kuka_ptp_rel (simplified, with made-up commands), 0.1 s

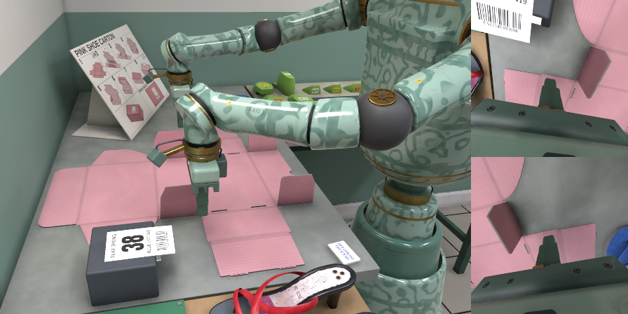R joints 74 24 -65 54 100 -109 60, 614 -240 74, -1 1 -100, 2 -100 -1, 0. L joints 78 21 -75 58 103 -105 68, 607 189 74, 0 0 -100, 2 -100 0, 0. Torso joints 323. Base. Camera 681 825 534, -19 -86 -47, -98 20 3

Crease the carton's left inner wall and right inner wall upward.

R: PTP_REL {A1 -0.86, A2 2.79, A3 0.85, A4 0.81, A5 0.10, A6 0.32, A7 -2.28}
L: PTP_REL {A1 -0.90, A2 3.53, A3 0.63, A4 2.25, A5 0.08, A6 0.25, A7 -1.50}
